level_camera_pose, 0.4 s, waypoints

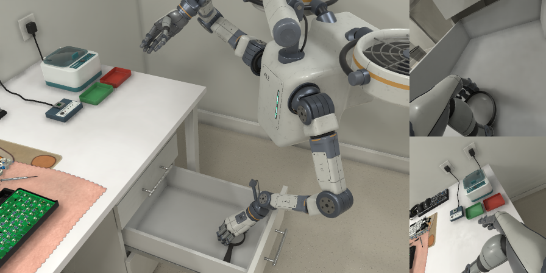R -179 603 1261, -42 50 -76, -64 42 64, 96, tips 15 -12 123, 21 106 124, 4 106 125, -13 107 122, -28 104 102. L 82 1238 996, -5 99 14, 97 2 26, 77, tips 16 -1 124, 21 -91 125, 4 -94 125, -13 -89 122, -28 -89 109. Camera 1253, -1 62 79, 100 2 0
R455651565458550424436542564096t500500500i500500500m500500500r500500500l500500500 L521809499495599514597502526077t500500500i500500500m500500500r500500500l500500500

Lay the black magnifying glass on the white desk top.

L521800499495599514597501526062t502460495i499523499m500512499r501506500l500501501
